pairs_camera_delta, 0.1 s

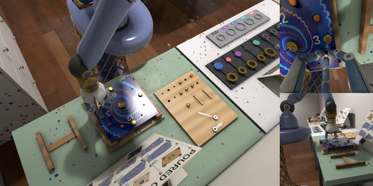R -166 51 732, 0 50 86, -99 -13 7, 12, tips 0 -13 145, 12 7 144, -13 7 145. Base. Camera 715, 1 -50 -86

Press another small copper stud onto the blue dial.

position x=+1 y=-4 z=-5 rotation rx=-0.1 ry=+0.1 rz=-0.1 grip=+1 thumb thumb_x=+0 thumb_y=+0 thumb_z=+0 index index_x=+0 index_y=+0 index_z=+1 middle middle_x=+0 middle_y=+0 middle_z=+0 | base forward=+0 left=+0 turn_left=+0.0
